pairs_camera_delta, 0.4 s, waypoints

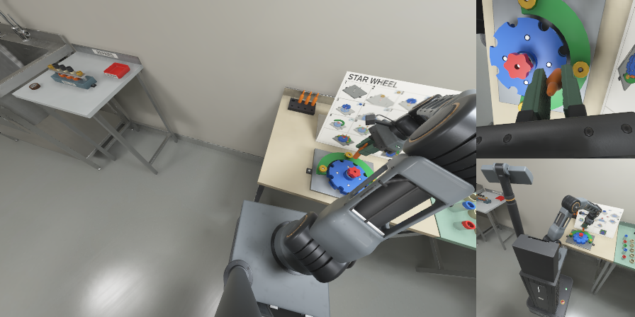R 456 -34 589, -39 49 78, 4 -84 55, 17. Base. Head 12 60. Camera 638, 0 -50 -87

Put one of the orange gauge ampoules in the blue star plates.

position x=+50 y=+60 z=-4 rotation rx=+2.5 ry=-14.0 rz=-11.3 grip=-6 | base forward=+0 left=+0 turn_left=+0.0
